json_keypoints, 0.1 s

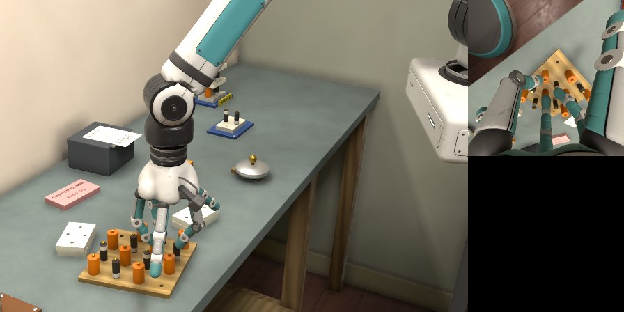R 590 209 81, 0 0 -100, 95 -31 0, 28, tips 0 -22 146, 113 -37 129, 13 18 146, -13 18 147, -113 -37 129. Camera 437 1116 673, 5 -90 -43, -100 -8 5
{"arm": {"points": [589.8, 209.5, 201.1, 566.6, 216.6, 81.1, 612.7, 201.7, 81.1], "thumb": [0.0, -22.1, 146.5], "index": [112.8, -36.5, 129.2], "middle": [13.3, 17.6, 146.4], "ring": [-13.0, 18.2, 146.5], "little": [-112.8, -36.7, 129.2]}}

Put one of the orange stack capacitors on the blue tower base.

{"arm": {"points": [589.6, 209.3, 198.5, 566.4, 216.4, 78.5, 612.6, 201.5, 78.5], "thumb": [0.0, -22.2, 146.5], "index": [112.9, -36.4, 129.1], "middle": [13.0, 17.8, 146.3], "ring": [-13.0, 18.0, 146.3], "little": [-112.9, -36.7, 129.5]}}
